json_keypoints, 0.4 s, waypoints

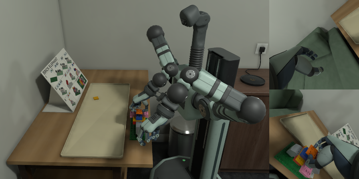R 357 27 911, 0 0 -100, 95 -32 0, 17, tips 14 19 91, 14 58 92, 5 38 53, -8 36 47. L 427 354 1014, 0 0 -100, -99 -15 0, 35, tips 13 -15 104, 20 -63 105, 5 -63 105, -8 -34 55. Base. Camera 674 980 1586, -26 -84 -48, -96 29 0
{"right": {"points": [357.6, 26.7, 1030.9, 339.8, 32.4, 911.0, 374.4, 20.7, 910.8], "thumb": [14.0, 18.7, 91.2], "index": [14.4, 58.0, 91.7], "middle": [5.3, 37.6, 52.9], "ring": [-8.1, 35.5, 47.3]}, "left": {"points": [427.0, 353.7, 1133.7, 399.8, 349.5, 1013.7, 454.3, 357.7, 1013.7], "thumb": [12.7, -15.4, 104.3], "index": [19.9, -63.2, 105.5], "middle": [5.0, -63.0, 105.0], "ring": [-8.2, -33.7, 55.5]}, "base": [0.0, 0.0, 0.000]}

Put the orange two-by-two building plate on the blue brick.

{"right": {"points": [357.8, 26.5, 1024.9, 346.8, 29.9, 905.0, 367.3, 23.1, 904.8], "thumb": [13.7, 24.3, 89.2], "index": [15.1, 51.3, 89.1], "middle": [5.3, 37.1, 53.5], "ring": [-8.1, 34.6, 48.1]}, "left": {"points": [427.7, 353.1, 1133.8, 399.7, 349.1, 1013.8, 455.1, 357.0, 1013.7], "thumb": [12.7, -14.5, 104.1], "index": [19.9, -62.5, 105.5], "ring": [-8.2, -33.7, 55.6]}, "base": [0.1, 0.0, 0.000]}
